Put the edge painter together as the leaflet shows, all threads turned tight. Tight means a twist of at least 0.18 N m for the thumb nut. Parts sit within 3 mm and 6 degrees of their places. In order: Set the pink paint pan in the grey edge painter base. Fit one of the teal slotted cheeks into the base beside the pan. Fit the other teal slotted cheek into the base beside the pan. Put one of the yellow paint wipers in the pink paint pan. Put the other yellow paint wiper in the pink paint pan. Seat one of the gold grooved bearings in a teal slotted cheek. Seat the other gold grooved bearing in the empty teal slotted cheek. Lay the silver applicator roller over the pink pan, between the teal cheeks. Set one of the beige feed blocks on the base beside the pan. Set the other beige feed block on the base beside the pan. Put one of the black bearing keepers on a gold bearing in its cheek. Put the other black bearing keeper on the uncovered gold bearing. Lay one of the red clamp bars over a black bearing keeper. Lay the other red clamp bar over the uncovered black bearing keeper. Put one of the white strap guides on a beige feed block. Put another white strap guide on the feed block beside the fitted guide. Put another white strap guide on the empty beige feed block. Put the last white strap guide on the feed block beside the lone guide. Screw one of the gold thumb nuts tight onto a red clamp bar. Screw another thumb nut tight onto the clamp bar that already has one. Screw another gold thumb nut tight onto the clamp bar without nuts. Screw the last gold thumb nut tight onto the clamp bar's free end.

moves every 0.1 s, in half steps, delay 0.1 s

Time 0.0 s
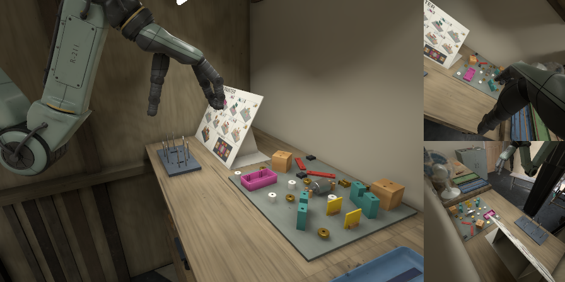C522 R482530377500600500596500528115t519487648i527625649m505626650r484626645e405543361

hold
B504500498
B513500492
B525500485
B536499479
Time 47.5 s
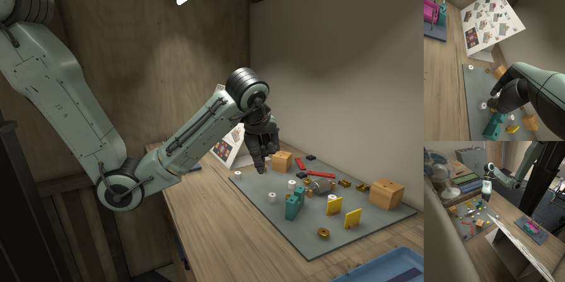C522 R529580397512599495537500593006t520538649i521574650m508553590r487548579e447571366

R575510451501530503500t500489500i499511500
R582528449502532501500t500489500i499511500
R567540456500526500500t500489500i500511500
R543542472499518497500t500488500i500511500
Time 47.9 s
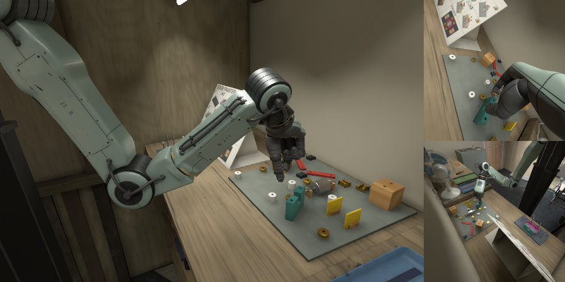C522 R545583387509599494556500583027t519525649i520588650m508553590r487548580e453568364

R519536487499510497500t500488500i500511500
R503524497t500488500i500511500
R498512499t500489500i500511500
R500504500t500489500i500511500
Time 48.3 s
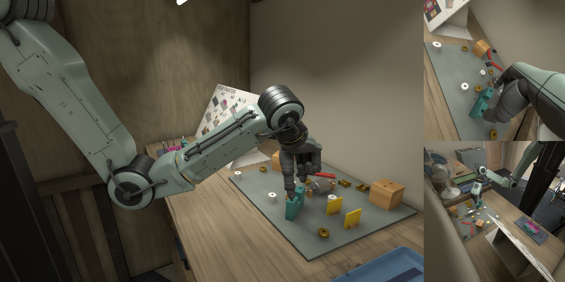C522 R549590384508599493561500579049t519510649i520602651m508553590r487548580e452569363

Rt500489500i500511500
Rt500489499i500511499
hold
Rt500496500
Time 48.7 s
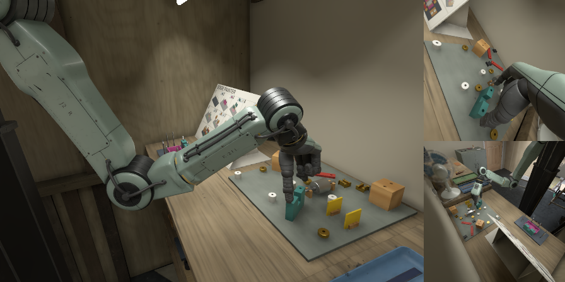C522 R549590384509599493561500579069t519496649i520617650m508553590r487548580e452569363

Ri500501500
hold
R500502500t500503500i500496500
R497510501t500504500i500494500
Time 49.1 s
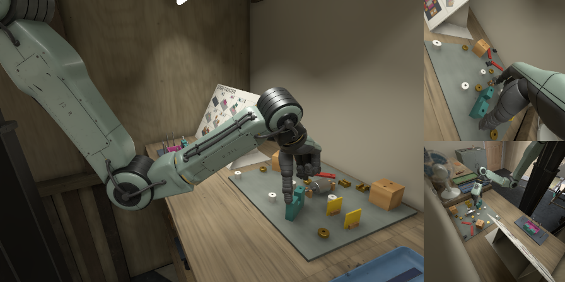C522 R549590384509599493561500579073t519494649i520619650m508553590r487548580e452569363

R497520501t500504500i500495500
R500530500t500504500i500494500
R500534500t500504500i500494500
R500526500t500504500i500494500
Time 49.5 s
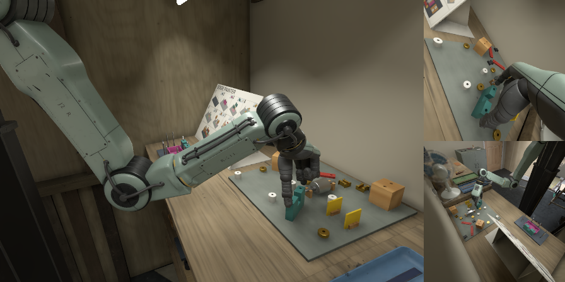C522 R549594384509599493561500579065t519499649i520612650m508553590r487548580e450569364

R500516500t500504500i500494500
Rt500501500i500498500
Rt500509501i500489501m500500498r500501498
Rt501518500i501480500m500499496r500500496
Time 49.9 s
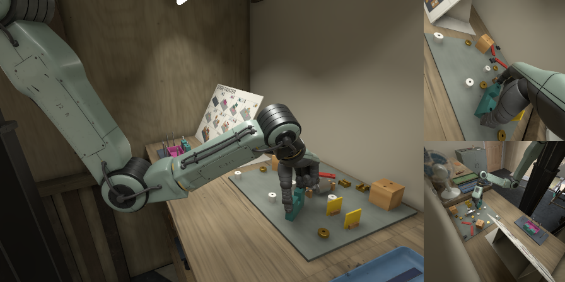C522 R549598384509599493561500579060t519501649i519608650m508553590r487548580e449570364

Rt501524500i502475499
Rm500500496r500500496
Rt501524500i502475499m500500496r500500497
Rm500500496r500500497
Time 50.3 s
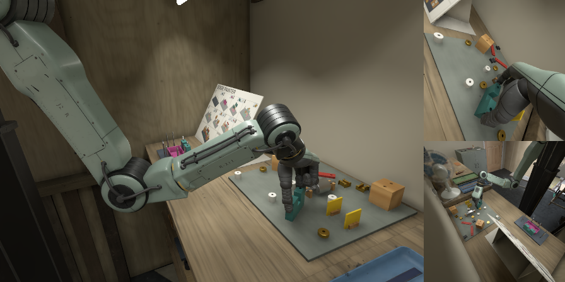C522 R549598384509599493561500579057t519503649i519606650m508552585r487548574e449570364

Rm500500496r500501497
hold
Rm500500496r500501497
R500496500
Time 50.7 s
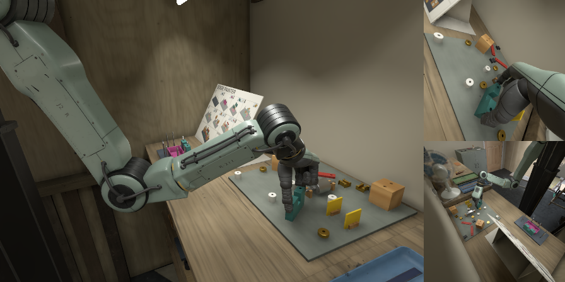C522 R549598384509599493561500579057t519503649i519606650m508552581r487549571e449570364

R500482500m500501497r500501497
R496466505
R482456515500496500500
R462450532500490500500m500501499r499501499
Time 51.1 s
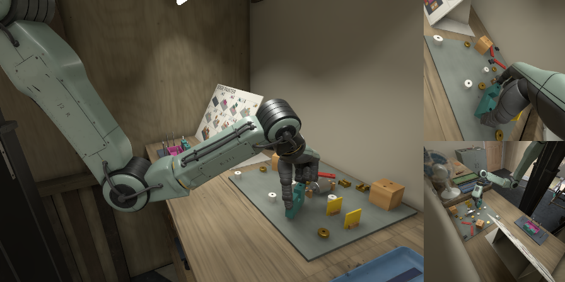C522 R549594384509599493561500579058t519503649i519606650m508553577r487550568e449570364

R439454552500482500500
R422462567500476500500
R415470575500476500500
R412476579501474503500
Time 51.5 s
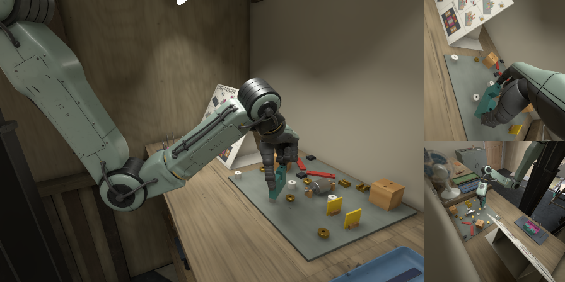C522 R534584397511599494549500587058t519503649i519605650m508554576r486551567e443572367

R410480578501474503500
R410482578501474503500
R412482579501474503500
R412482579501474503500
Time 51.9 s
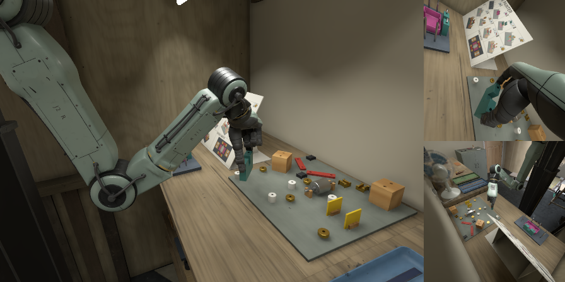C522 R514580414512599496531500595058t519503649i519605650m508554576r486551567e435574371

R410482578501474503500
R410482578501474503500
R410482578501474503500
R412482579501474503500
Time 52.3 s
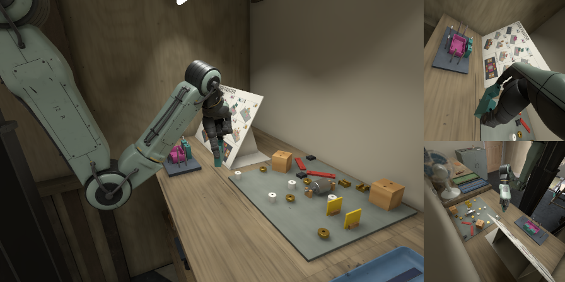C522 R497576429512599498515501599058t519503649i519605650m508554576r486551567e431575373

R412482579501474503500
R412482579501474503500
R412480579503472503500
R409482580503472503500
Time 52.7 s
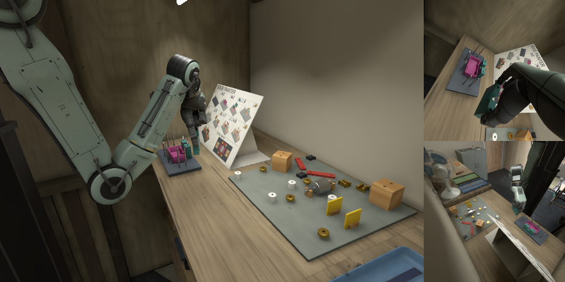C522 R475572449512599500493501600058t519503649i519605650m508554576r486551567e429574380

R410484578501474503500
R412488579502474501500
R415496575502476501500
R424506566503478503500
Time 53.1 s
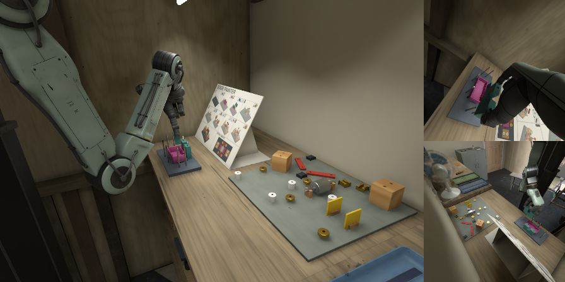C522 R455570466512599502473501596058t519503649i519605650m508554576r486551567e427573388

R444518549503484503500
R464526533501490503500t500525500
R482526515501494503500
R494520504
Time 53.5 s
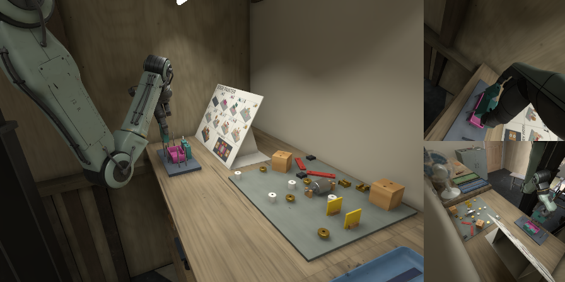C522 R444574476510599503463501593058t519503649i519606650m508554576r486551567e425573390

R500510500
hold
hold
hold
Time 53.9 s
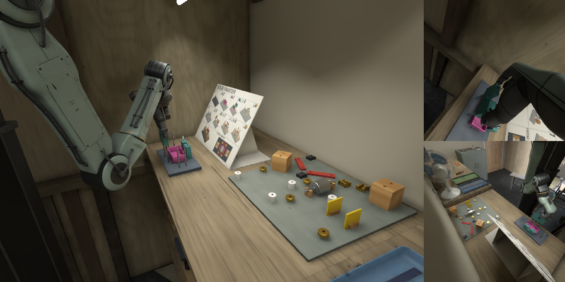C522 R444576476510599504462500593058t519503649i519606650m508554576r486551567e424573388

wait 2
R498502499
R498506499
R500508500
R500508500
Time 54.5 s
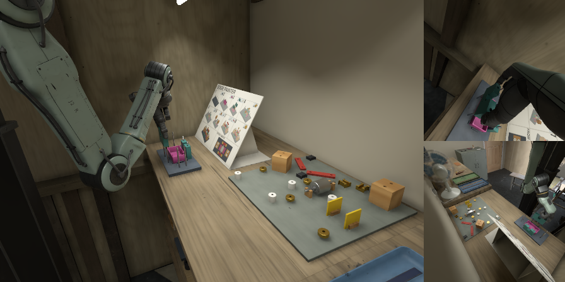C522 R444577476510599504462500593058t519503649i519606650m508554576r486551567e424574388

R500508500
R500506500
hold
R498500499
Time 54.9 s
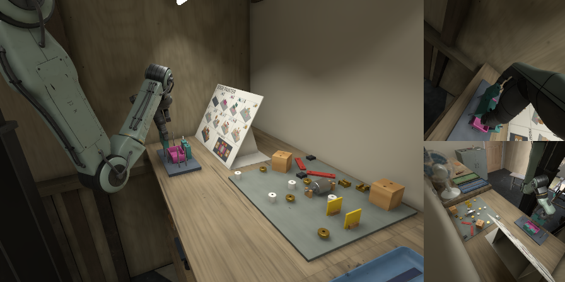C522 R444579476510599504462500593058t519503649i519606650m508554576r486551567e423574387

hold
hold
R500508500
R500522500
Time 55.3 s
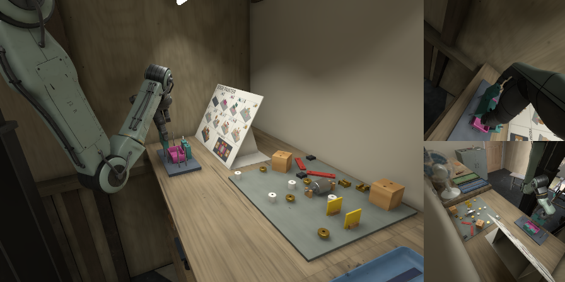C522 R444579476510599504462500593058t519503649i519605650m508554576r486551567e423574387

R500540500
R501552498
R501554498
R500548500
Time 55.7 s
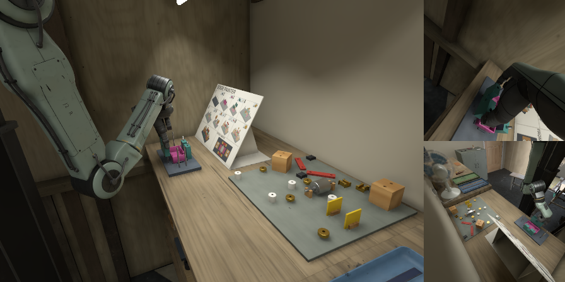C522 R444591476510599504462500593058t519502649i519605650m508554576r486551567e420575381

R500534500
R500518500
hold
hold
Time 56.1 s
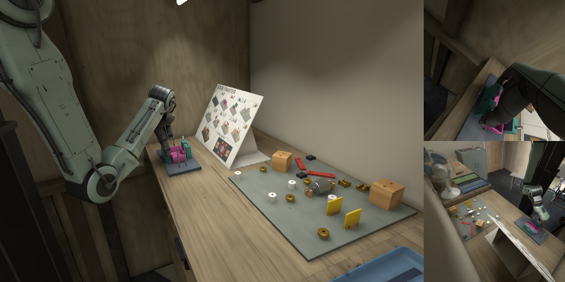C522 R444596476510599504462500593058t519502649i519605650m508554576r486551567e419576379

hold
hold
R500502500t500513500i501488500
Rt501500500i500499500
Rt500499500i500501500
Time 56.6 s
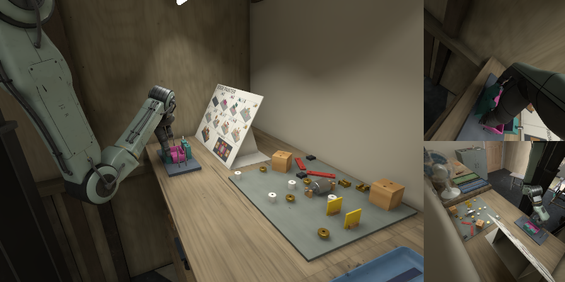C522 R444596476510599504462500593061t519501649i519607650m508554576r486551567e419576378

hold
Rt500500501i500501500
Rt500499500
Rt500496500i500504500
hold
Rt500498500i500504500m500499502r500499502
R498496499i500504500m500499507r500499506
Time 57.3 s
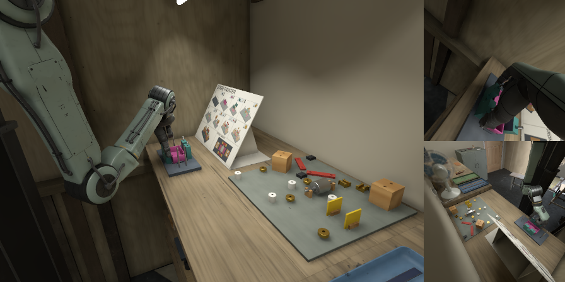C522 R444596476510599504462500593067t519496649i519611650m508554576r486551567e419576378

R498486499m500498509r501498509
R500474500t501501500m500499509r501498508
R501462498m500500506r500499506
R501456498m500501504
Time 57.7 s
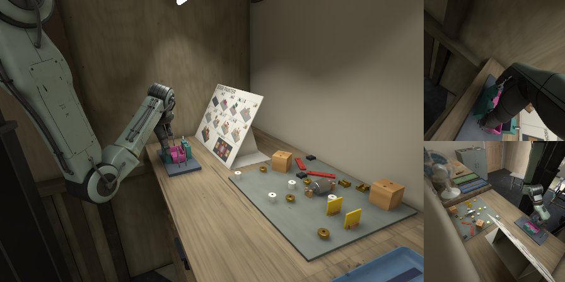C522 R444592476510599504462500593067t519497649i519615650m508552586r487549577e420575380

R500462500r500500502
R500476500
R500490500
hold
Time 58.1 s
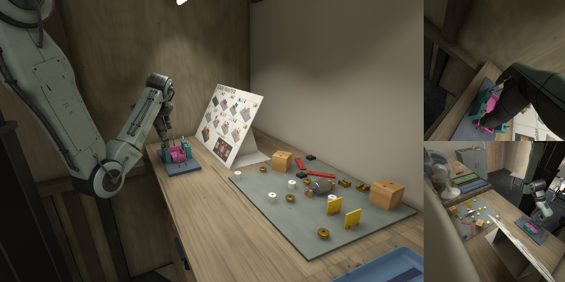C522 R444585476510599504462500593067t519498649i519615650m508553589r487548579e421575383

hold
Ri501500500m500500501
Rt500497500i503503500m499501514
Rt500494499i507507500m498511537
Rt500491498i507505500m499545554
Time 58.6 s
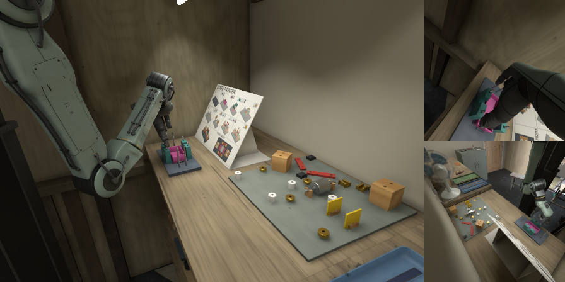C522 R444585476510599504462500593070t519496649i521617650m508552598r487548579e422575383

Rt500492499i508505500m501569544
Ri505505499m502550522
Rm501528502
Rm500512499
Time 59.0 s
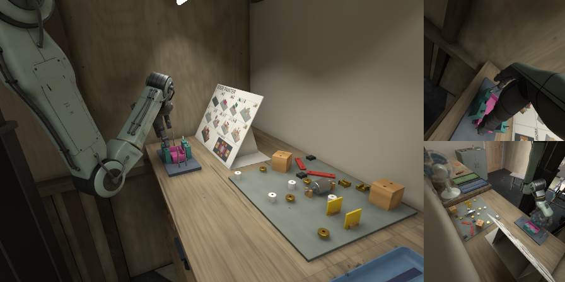C522 R444585476510599504462500593114t519486647i530624649m508614651r487548579e422575383

hold
hold
hold
hold
R503486499t500506501i501500500m500499500
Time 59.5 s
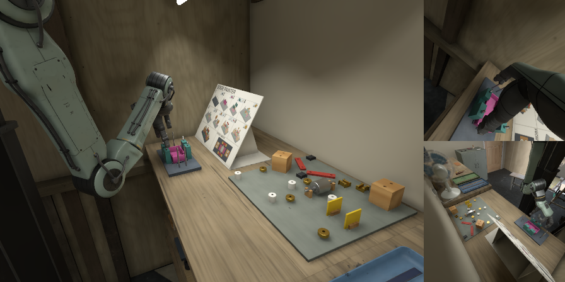C522 R444585476510599504462500593115t519487647i530623650m508626650r487548579e422575383

R508474494500504500500t500510501i501496500m500496500
R528470480500520500500t500512501i500493500m500492500
R548472461500534500500t500511500i500492499m500490500
R568480444501546503500t500510500i500494498m500489500
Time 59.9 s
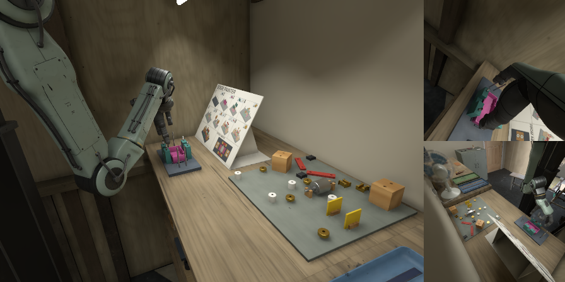C522 R448580473510599503472500596100t520498649i531616652m508620650r487548579e422575383

R580490433499554502500t500510500i500494499m500489500
R585498431499558502500t500511500i500493500m500489500
R587502432500558500500t500511500i500490500m500489500
R585504431500558500500t500511500i500489500m500489500
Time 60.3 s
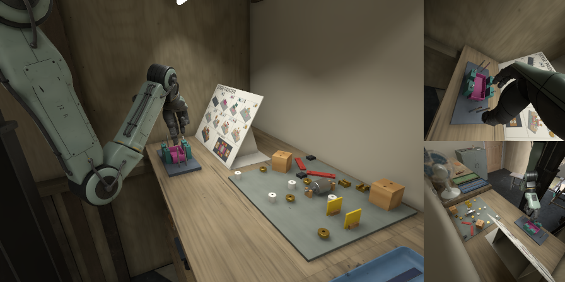C522 R466578458508600501513498599075t520512649i531607650m508605650r487548579e421576375

R585504431500558500500t500510500i500489500m500489500
R585506431500558500500t500509500i500490500m500490500
R587506432500558500500t500508500i500490500m500490500
R587506432498558499500t500508500i500489500m500489500
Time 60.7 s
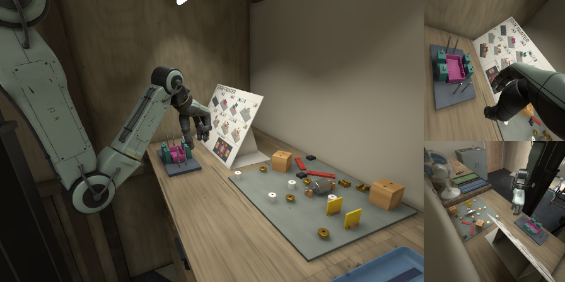C522 R485579443506600499554498584050t520524649i531593650m508592650r487548579e419576371

R587506432499558497500t500508500i500489500m500489500
R587506432501558498500t500509500i500489500m500489500
R585504431501558498500t500502500i500495500m500495500
R585504431501558498500t500503500i500495500m500496500
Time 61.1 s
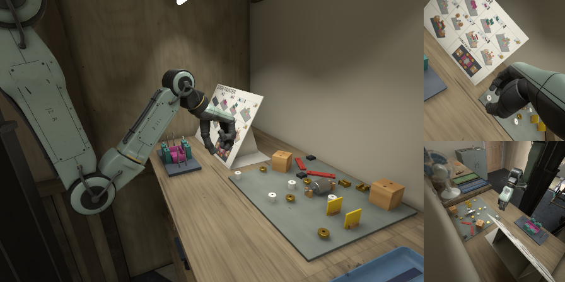C522 R504580427504600497585498552026t520534649i531579650m508578650r487548579e423576372

R587506432501558498500t500500499i500499500
R587506432499558497500t501508498i500496499m500495498r500500499
R587504432499558497500t500501500i500499500m501500500r500500501
R587504432501558498500t500501500i500498499m500499499r500500501
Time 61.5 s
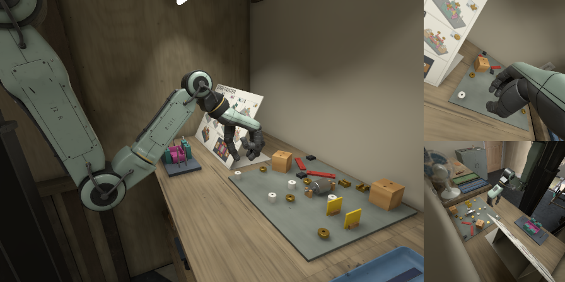C522 R523581412503600497599497511018t520537647i531576650m508574649r487548579e431575375

R587506432501560498500t500506499i499495499m500496499r500500498
R585506431499560497500t499500500i500501500m500501500r500500499
R585504431499558497500t500502500i500499500m500499500
R587504432499556496500t499496501i501503501m500503501r500500502
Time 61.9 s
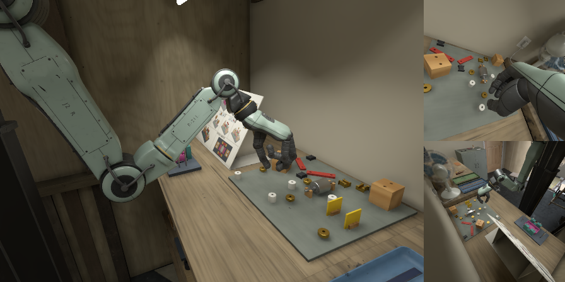C522 R542582397502600497594498466015t520539647i530574649m508573649r487548578e445571378

R587504432499558496500m500502501
R587506432499558497500t500498501r500500501
R585508433499558497500
R578512439497552497500
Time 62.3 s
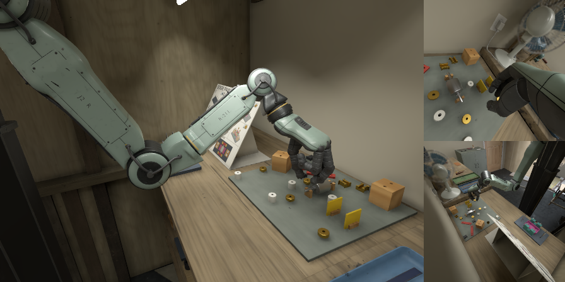C522 R561584381501600497570497429020t519537648i531575650m508576650r487548580e463562379

R571516443497546497500
R560522452499540496500
R550530462499534496500
R533532475499522497500
